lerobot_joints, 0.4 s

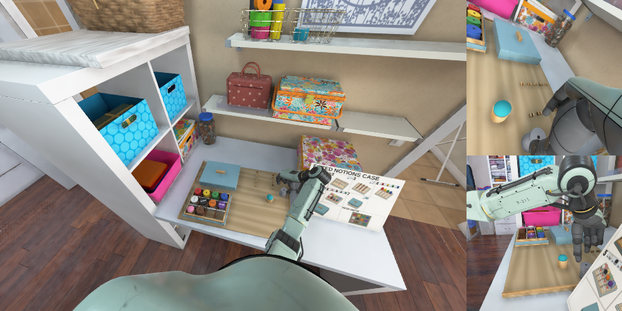R joints 6 29 77 35 -92 -65, 676 66 99, -1 0 -100, 41 91 0, 32, tips 20 21 149, 20 92 150, 8 52 89, -13 49 80. Torso joints 656. Base. Head 33 46. Camera 98 43 877, 59 37 -72, 54 -84 0
{"j1.pos": 5.5, "j2.pos": 28.7, "j3.pos": 77.1, "j4.pos": 34.9, "j5.pos": -92.0, "j6.pos": -65.4, "grip.pos": 28, "thumb_x.pos": 19.6, "thumb_y.pos": 20.6, "thumb_z.pos": 148.7, "index_x.pos": 19.8, "index_y.pos": 91.8, "index_z.pos": 150.2, "middle_x.pos": 8.1, "middle_y.pos": 52.4, "middle_z.pos": 89.5, "ring_x.pos": -13.3, "ring_y.pos": 48.7, "ring_z.pos": 79.6, "t1.pos": 655.9, "forward.pos": 0.0, "left.pos": 0.0, "turn_left.pos": 0.0, "pan.pos": 32.6, "tilt.pos": 45.9}

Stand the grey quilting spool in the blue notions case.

{"j1.pos": 6.5, "j2.pos": 30.4, "j3.pos": 73.9, "j4.pos": 34.9, "j5.pos": -90.9, "j6.pos": -67.2, "grip.pos": 28, "thumb_x.pos": 19.2, "thumb_y.pos": 20.0, "thumb_z.pos": 148.7, "index_x.pos": 19.7, "index_y.pos": 91.8, "index_z.pos": 150.1, "middle_x.pos": 7.4, "middle_y.pos": 52.2, "middle_z.pos": 89.2, "ring_x.pos": -13.3, "ring_y.pos": 48.7, "ring_z.pos": 79.8, "t1.pos": 655.9, "forward.pos": 0.1, "left.pos": 0.0, "turn_left.pos": 0.0, "pan.pos": 32.6, "tilt.pos": 45.9}
